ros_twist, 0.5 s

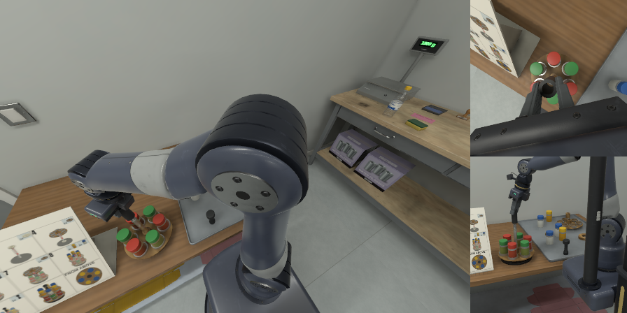R 370 330 250, 24 25 -94, 73 -69 0, 26. Base. Camera 13 118 708, 63 -31 -71, -45 -89 0

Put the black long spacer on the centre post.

twist: {linear: {x: 0.002, y: 0.001, z: -0.020}, angular: {x: 0.00, y: 0.00, z: 0.00}}
gripper: {position: 0.016}
cmd_vel: {linear: {x: 0.000, y: 0.000}, angular: {z: 0.000}}
